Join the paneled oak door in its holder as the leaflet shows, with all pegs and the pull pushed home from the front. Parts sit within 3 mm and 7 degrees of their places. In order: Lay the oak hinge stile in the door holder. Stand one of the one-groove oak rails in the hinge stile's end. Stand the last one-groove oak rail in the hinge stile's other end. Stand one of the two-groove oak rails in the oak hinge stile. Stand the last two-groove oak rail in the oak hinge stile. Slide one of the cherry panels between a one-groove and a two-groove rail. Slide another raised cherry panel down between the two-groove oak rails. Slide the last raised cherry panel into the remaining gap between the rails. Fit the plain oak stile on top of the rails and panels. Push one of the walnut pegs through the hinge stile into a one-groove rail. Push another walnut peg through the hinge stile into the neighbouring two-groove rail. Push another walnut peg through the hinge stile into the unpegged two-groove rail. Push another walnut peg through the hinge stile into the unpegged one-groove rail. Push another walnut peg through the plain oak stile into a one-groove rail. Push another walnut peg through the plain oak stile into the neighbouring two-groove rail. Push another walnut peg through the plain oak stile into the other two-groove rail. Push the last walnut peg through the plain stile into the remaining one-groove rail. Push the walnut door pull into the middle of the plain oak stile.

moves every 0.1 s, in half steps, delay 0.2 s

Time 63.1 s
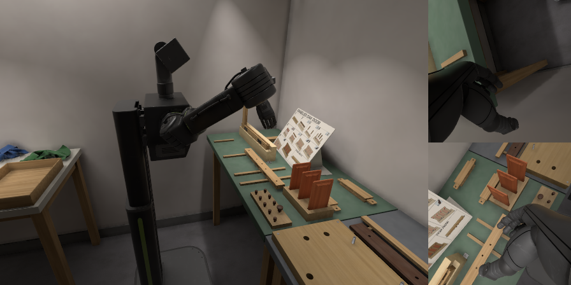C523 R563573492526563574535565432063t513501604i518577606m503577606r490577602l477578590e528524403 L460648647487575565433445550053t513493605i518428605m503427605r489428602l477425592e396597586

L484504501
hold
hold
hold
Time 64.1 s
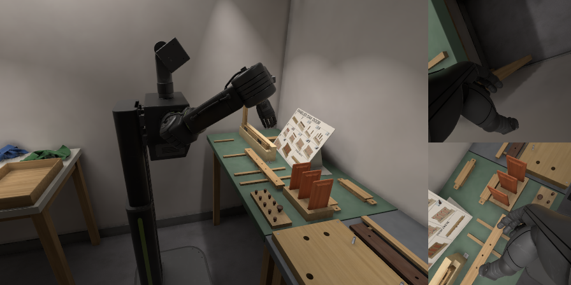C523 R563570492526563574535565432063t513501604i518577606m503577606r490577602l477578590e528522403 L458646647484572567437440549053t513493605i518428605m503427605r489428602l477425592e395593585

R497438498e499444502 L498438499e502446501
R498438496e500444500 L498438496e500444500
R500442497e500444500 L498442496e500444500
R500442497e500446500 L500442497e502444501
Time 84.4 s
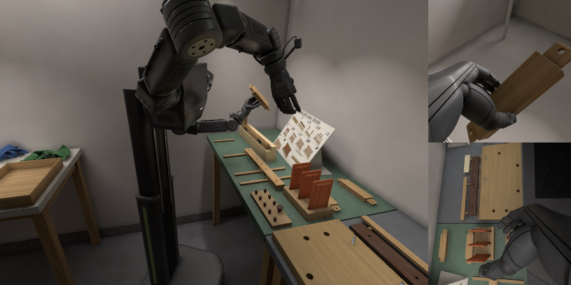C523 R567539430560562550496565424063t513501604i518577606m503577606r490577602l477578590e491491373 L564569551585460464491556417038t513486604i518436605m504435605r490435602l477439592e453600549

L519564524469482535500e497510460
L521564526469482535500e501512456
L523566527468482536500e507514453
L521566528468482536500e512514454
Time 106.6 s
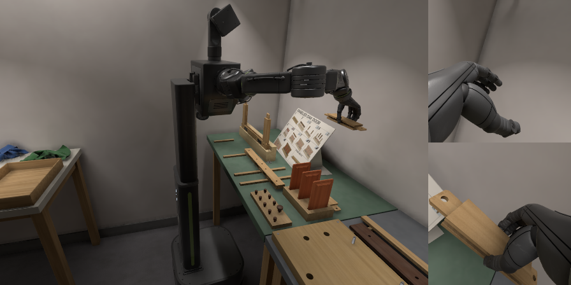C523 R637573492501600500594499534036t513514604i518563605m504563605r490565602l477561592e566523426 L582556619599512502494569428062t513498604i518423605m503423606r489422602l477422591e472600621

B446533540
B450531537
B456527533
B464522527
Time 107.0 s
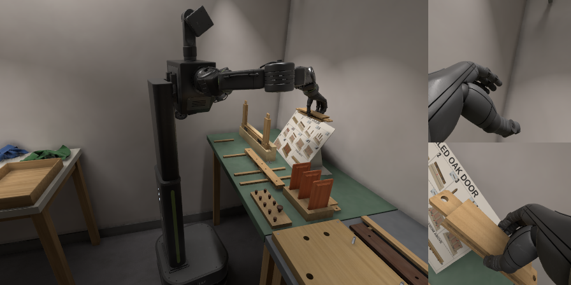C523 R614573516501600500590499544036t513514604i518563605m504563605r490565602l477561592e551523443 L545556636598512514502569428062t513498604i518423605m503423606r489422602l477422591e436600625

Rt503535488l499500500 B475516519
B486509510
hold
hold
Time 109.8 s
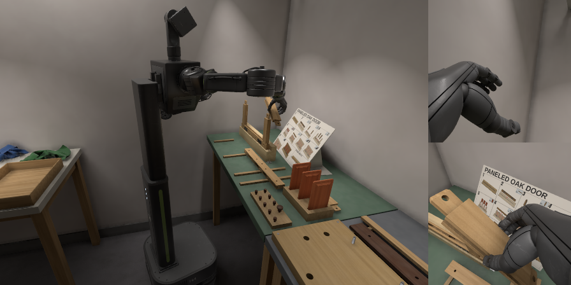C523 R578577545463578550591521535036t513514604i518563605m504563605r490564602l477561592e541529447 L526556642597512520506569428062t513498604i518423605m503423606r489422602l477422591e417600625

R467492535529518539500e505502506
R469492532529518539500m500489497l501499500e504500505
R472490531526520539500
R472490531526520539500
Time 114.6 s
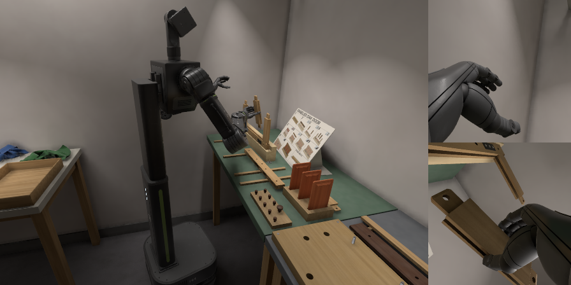C523 R568595593594484529473515595036t514514604i517563605m503562605r490564602l477560592e524598485 L525556642597512520506569428062t513498604i518423605m503423606r489422602l477422591e417600625

R498504499
hold
Rt500535488l500499500
hold
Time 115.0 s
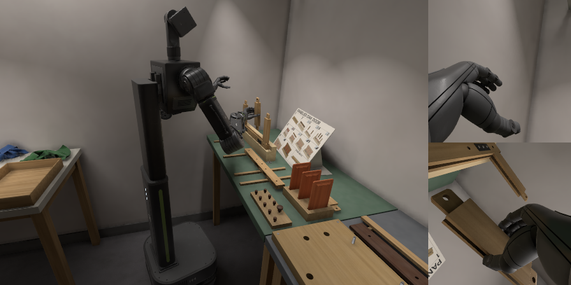C523 R568597594596490526475509596036t514514604i517563605m503562605r490564602l477560592e522600487 L525556642597512520506569428062t513498604i518423605m503423606r489422602l477422591e417600625

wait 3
R500498497
hold
hold
R503514502502502507500
R506530505506504512500
R511540506
R510538503
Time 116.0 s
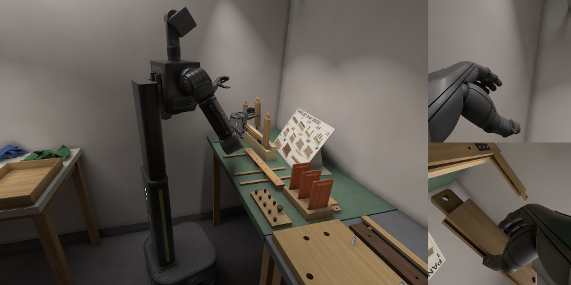C523 R569598594596491525476509597036t513514604i517563605m503562605r490564602l477560592e521600487 L525556642597512520506569428062t513498604i518423605m503423606r489422602l477422591e417600625

hold
R501512498
hold
hold
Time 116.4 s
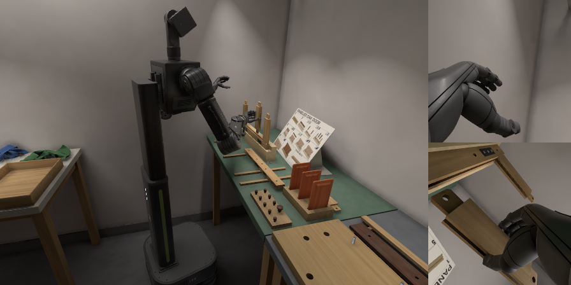C523 R571604595597494524476506597036t513514604i517563605m503562605r490564602l477560592e518602489 L525556643597512520506569428062t513498604i518423605m503423606r489422602l477422591e417600625

hold
hold
R501500498502498501500
R503502500
R504506498502496501500t499535488m501489496l501499500
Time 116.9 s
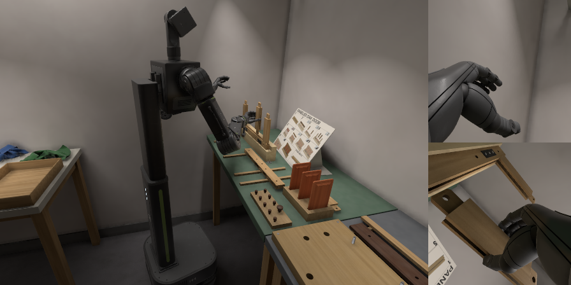C523 R571605595597494524476506597036t513514604i517563605m503562605r490564602l477560592e518602489 L525556642597512520506569428062t513498604i518423605m503423606r489422602l477422591e417600625

R501510498
R500512497
R498514499
R497512498
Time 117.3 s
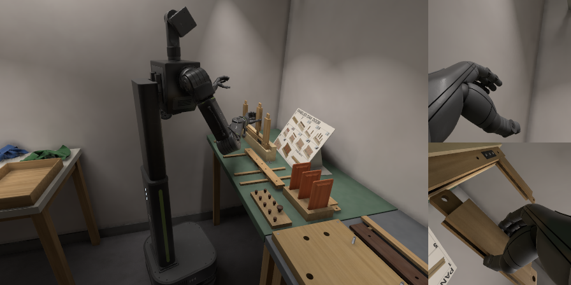C523 R571606595597495526475505597036t512514604i518563605m503562605r490564602l478560592e518602489 L525556642597512520506569428062t513498604i518423605m503423606r489422602l477422591e417600625

R497512498
R498512499
R498512499
R498512499t501535488r500494499l499500500
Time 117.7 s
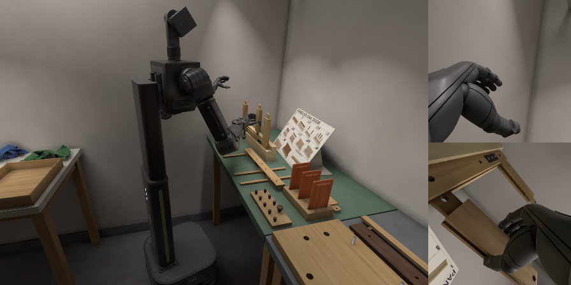C523 R571609595596495526475505597036t512514604i518563605m503562605r490564602l478560592e516603489 L525556642597512520506569428062t513498604i518423605m503423606r489422602l477422591e417600625

R497512498
R498512496
R500514497
R500512497
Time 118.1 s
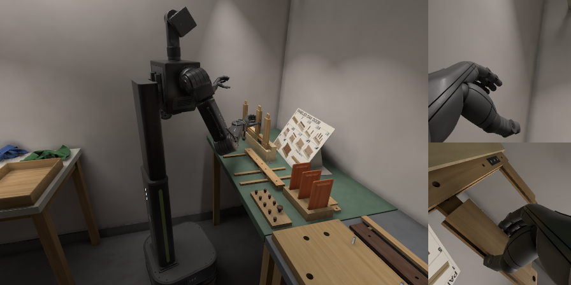C523 R571611595596495526474505597036t513514604i517563605m503562605r490564602l477560592e514604490 L525556643597512520506569428062t513498604i518423605m503423606r489422602l477422591e417600625

R498512499
R498512499
R498514499
R498512496
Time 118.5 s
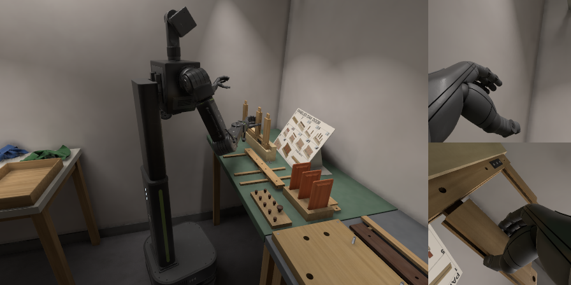C523 R571613595596495526474505597036t513514604i517563605m503562605r490564602l477560592e513604490 L525556642597512520506569428062t513498604i518423605m503423606r489422602l477422591e417600625

R498512496
hold
hold
hold
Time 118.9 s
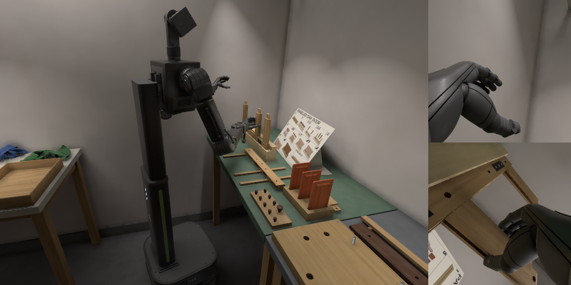C523 R571615595596494526475504597036t512514604i517563605m503562605r490564602l477560592e512605491 L525556642597512520506569428062t513498604i518423605m503423606r489422602l477422591e417600625

hold
R498504499t500519496i500490498m501494498r500497500
R498502499t501500500i501500500m500499500r500499500
R498500499t500499500i500501500m500501500r500501500l500501500
R498498499t500499500i500502500m500502500r500502500l500502500
Rt500499500i500502500m500502500r500503500l500503500
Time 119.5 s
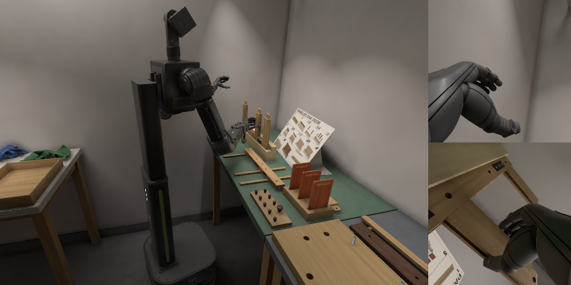C523 R571615595597495526475505597040t512511604i517565605m503564605r490565603l476560592e512605491 L525556643597512520506569428062t513498604i518423605m503423606r489422602l477422591e417600625

Rt500499500i500502500m500503500r500503500l500504500
Rt501493500i500508500m500508500r500508500l500513500
R497496498t501488499i500512500m500512500r500512500l500516499
R492498497t501491500i500509500m500509500r500508499l501512499
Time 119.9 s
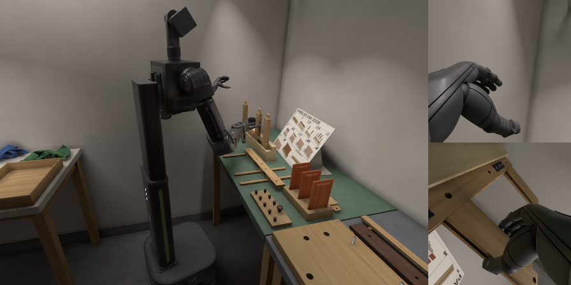C523 R571615595597495526475505597046t512509604i517568605m503567605r490569603l476566592e512605491 L525556642597512520506569428062t513498604i518423605m503423606r489422602l477422591e417600625

R485498494t500496500l501505499
R468500489
R454500485t500501500
R451502486t500501500i501500500
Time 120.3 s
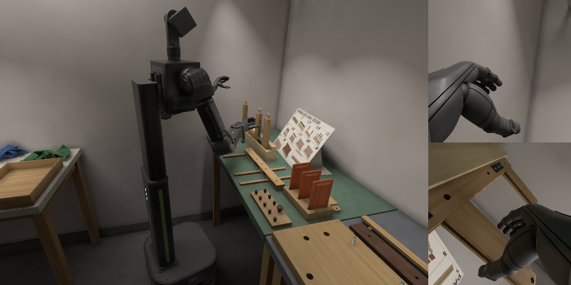C523 R569615594597495526475505597063t513501604i517576605m503576605r490577602l477578591e511605490 L525556643597512520506569428062t513498604i518423605m503423606r489422602l477422591e417600625

R457502488
R472500491
hold
hold
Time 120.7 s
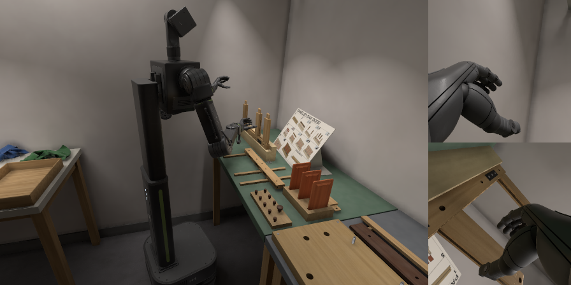C523 R562615592597495526475505597062t513502604i518576605m503576605r490577602l477578591e507606487 L525556642597512520506569428062t513498604i518423605m503423606r489422602l477422591e417600625

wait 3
Ri499501500
Rt500497500i498504500m500489497r500494500l500499500
Rt500493500i497508500m501471485r500474492l502484502
Rt500490499i496510499m502465469r501459472l505462492
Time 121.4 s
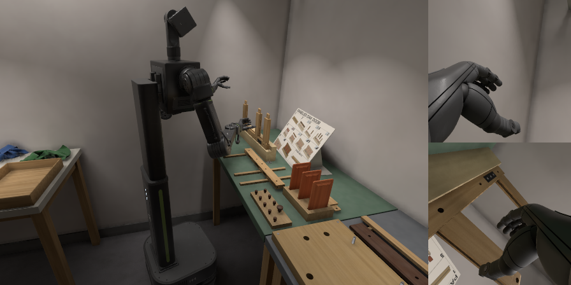C523 R562615592597495526475505597062t513502604i518577605m503576605r490577602l477578591e507606487 L525556642597512520506569428062t513498604i518423605m503423606r489422602l477422591e417600625

Rt500491499i496508498m502473461r502465458l506456471
Rt500494499i498504499r502482465l503472459
Ri499502499r501496482
Rm500499496r500500496l500501486
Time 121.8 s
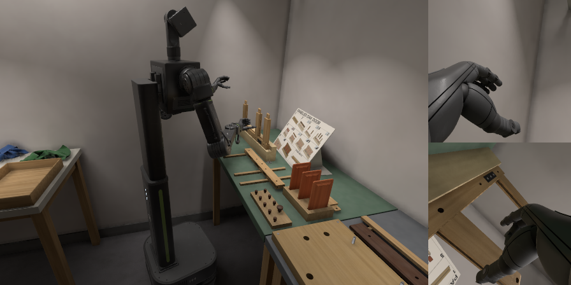C523 R562615592597495526475505597059t512491604i513588604m505538570r491535569l482534575e507606487 L525556642597512520506569428062t513498604i518423605m503423606r489422602l477422591e417600625

Rr500500496l500501495
B499498502
Rr500500498l500500499 B496490508
Rr500500499 B493480517
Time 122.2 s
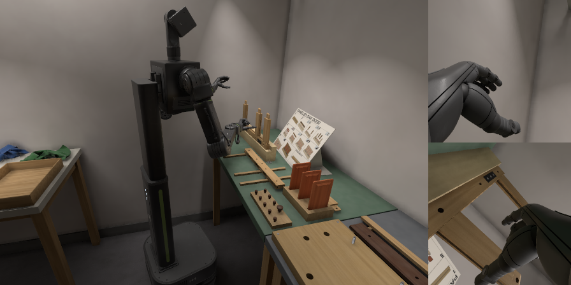C523 R562615592597495526475505597061t512489603i513589604m505537563r491534557l482532551e507606487 L525556642597512520506569428062t513498604i518423605m503423606r489422602l477422591e417600625

B489469525
B486459533
B483450540
B482443546
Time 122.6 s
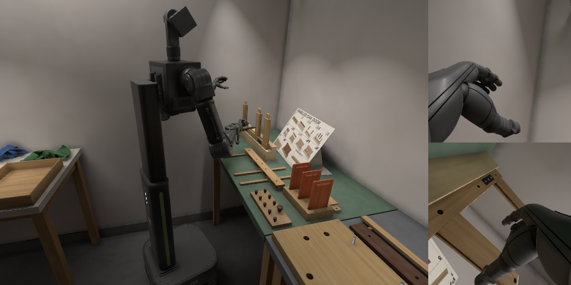C523 R560615589595495531469505595061t512489603i513589604m505537562r492534556l482532550e512606478 L521556638596512525510569428062t513498604i518423605m503423606r489422602l477422591e413600610

B480439550
B479436552
B479435553
B480435552
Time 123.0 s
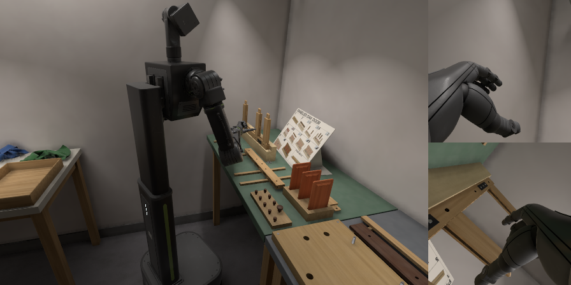C523 R557615579590495544457505590061t512489603i513589604m505537562r492534556l482532551e525606463 L511556622592512538520569430062t513498604i518423605m503423606r489422602l477422591e408600580

B480439550
B481444546
B484451540
B486459533
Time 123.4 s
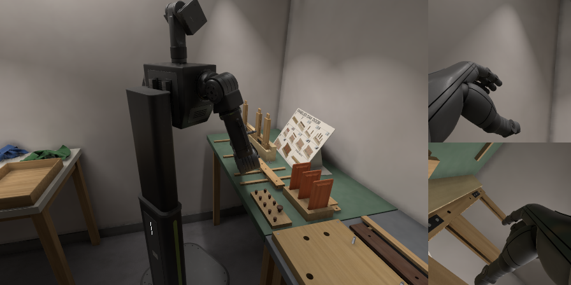C523 R555615568582495557444505582061t512489603i513589604m505537562r492534556l482532551e540606450 L504556603585512551530569434062t513498604i518423605m503423606r489422602l477422591e407600548

B489469525
B493479517
B497490508
hold
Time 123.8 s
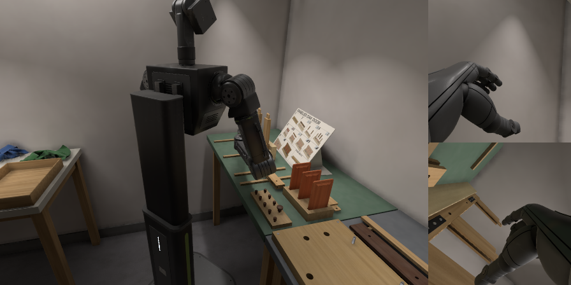C523 R555615562577495564436504577061t512489603i513589604m505537562r492534556l482532551e549606443 L501556592580512559536569437062t513498604i518423605m503423606r489422602l477422591e409600531

hold
hold
hold
hold
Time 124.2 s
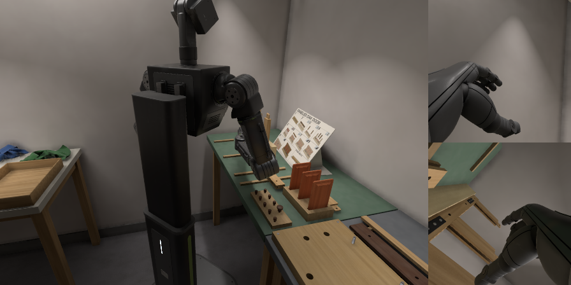C523 R554615562576495564436505576061t512489603i513589604m505537562r492534556l482532551e550606443 L500556592580512559536569437062t513498604i518423605m503423606r489422602l477422591e409600530

hold
hold
hold
hold
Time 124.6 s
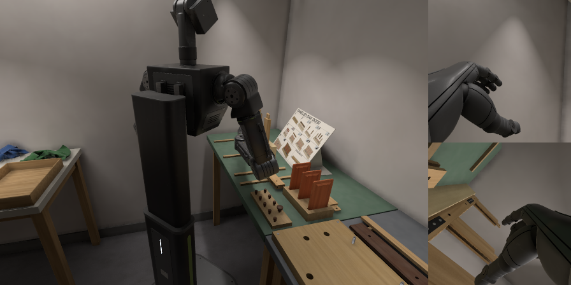C523 R554615562576495564436505576061t512489603i513589604m505537562r492534556l482532551e550606443 L500556591580512559536569438062t513498604i518423605m503423606r489422602l477422591e409600530

hold
hold
hold
hold
